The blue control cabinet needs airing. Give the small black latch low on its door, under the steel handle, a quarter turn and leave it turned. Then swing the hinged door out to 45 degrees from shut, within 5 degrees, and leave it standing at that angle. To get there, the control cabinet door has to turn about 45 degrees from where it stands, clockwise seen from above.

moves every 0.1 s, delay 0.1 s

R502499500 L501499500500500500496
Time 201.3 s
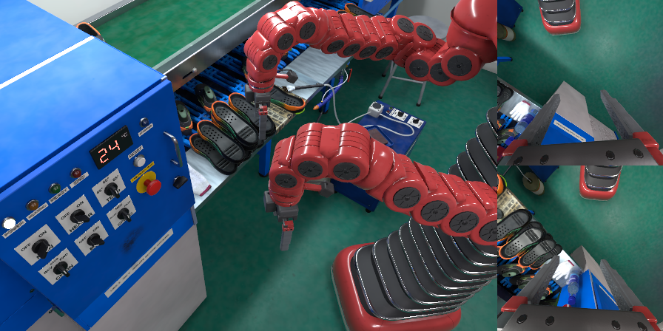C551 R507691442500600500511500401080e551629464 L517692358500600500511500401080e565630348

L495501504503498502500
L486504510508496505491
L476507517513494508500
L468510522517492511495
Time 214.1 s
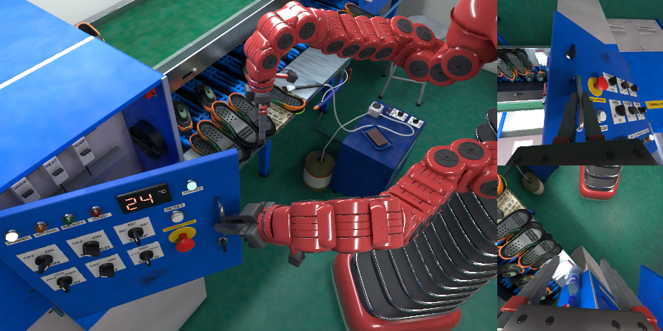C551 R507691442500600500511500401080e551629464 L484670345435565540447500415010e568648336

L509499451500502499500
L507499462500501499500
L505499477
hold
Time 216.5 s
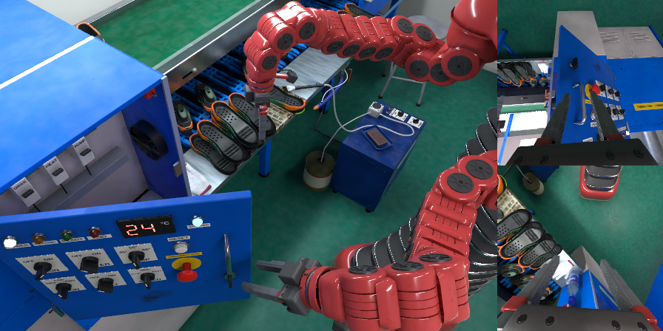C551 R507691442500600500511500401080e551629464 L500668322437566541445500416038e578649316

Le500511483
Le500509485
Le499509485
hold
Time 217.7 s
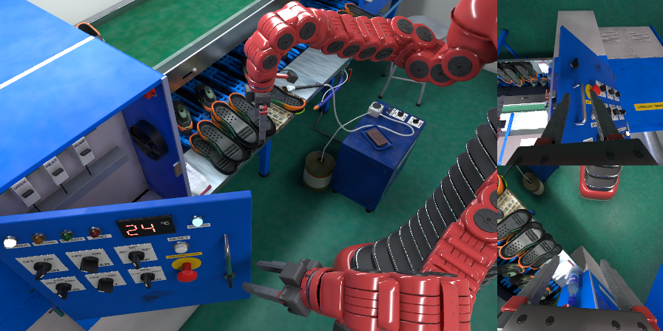C551 R507691442500600500512500401080e551629464 L500668321437566542445500417038e578654307

Re498499498 Le505495496
hold
R502499501 L502498501e508491498
R501499501 Le510488498
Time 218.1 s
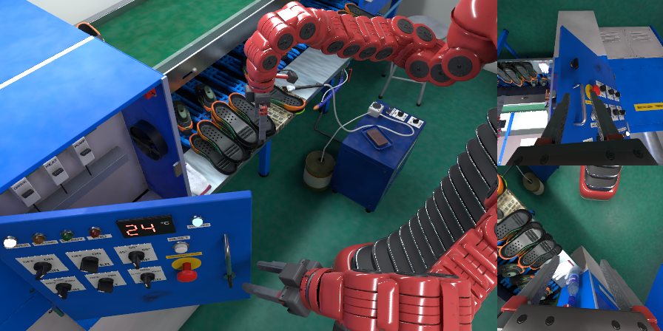C551 R507691442500600500511500401080e551629464 L500668322437566542445500417038e580653306

L502498501e511487496
Le512486497
Le513483496
Re499499499 L501497501500500501500e515478495
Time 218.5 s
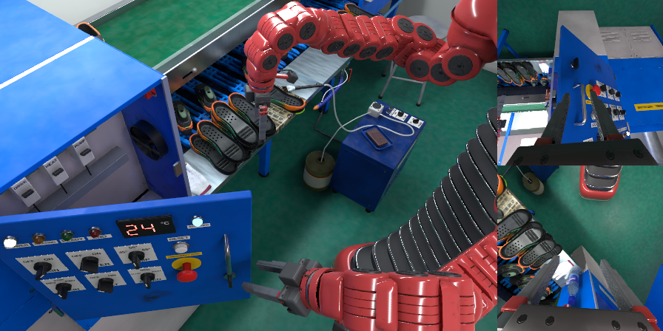C551 R507691442500600500511500401080e551629464 L500668322437566542445500417038e584648305

L510498499500500500526e519483493
Re498498498 L526496493e527492491
L539494489500500500540e532503490
L543493489500500501537e530510490
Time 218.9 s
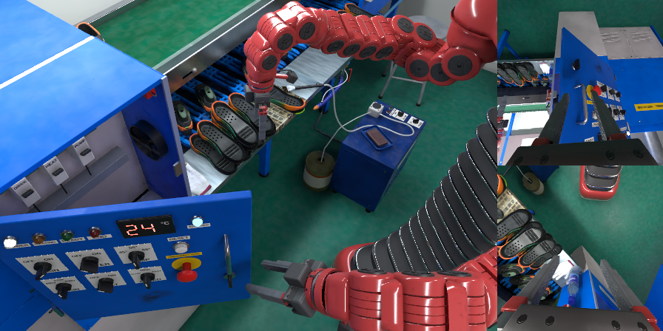C551 R507691442500600500511500401080e551629464 L505668320437566542445500417057e591645303

L537494492
L525495496
hold
hold
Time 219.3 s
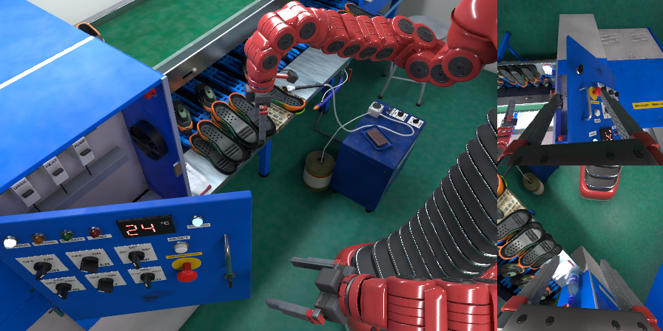C551 R507691442500600500511500401080e551629464 L514666318436565542445500417080e597648302

hold
hold
hold
hold
hold
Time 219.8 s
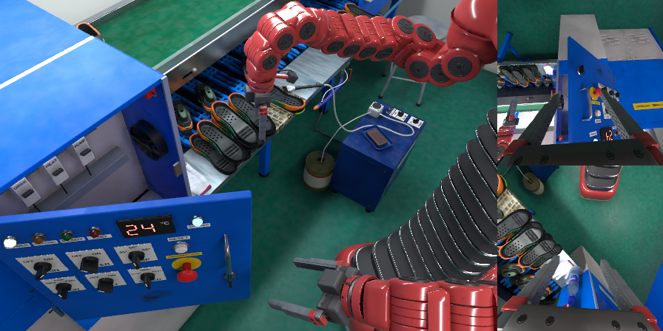C551 R507691442500600500511500401080e551629464 L514666318437565542445500417080e597648302

L500500502
L499501503
hold
hold
hold
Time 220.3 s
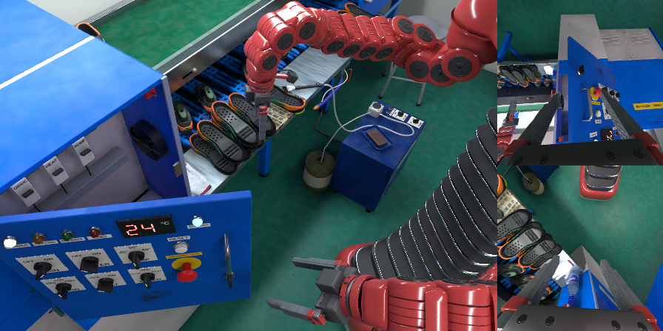C551 R507691442500600500511500401080e551629464 L514667318437565542445500417080e597649302

hold
hold
hold
hold
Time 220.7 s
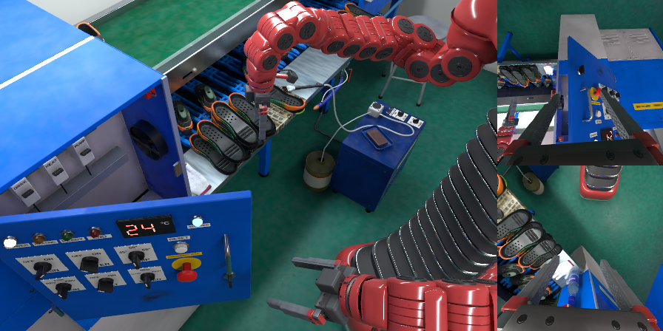C551 R507691442500600500511500401080e551629464 L514667318437565542445500417080e597649302

hold
hold
hold
hold
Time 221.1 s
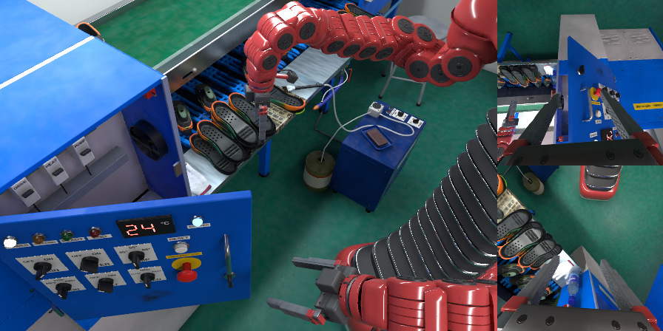C551 R507691442500600500511500401080e551629464 L514667318437565542445500417080e597649302

done
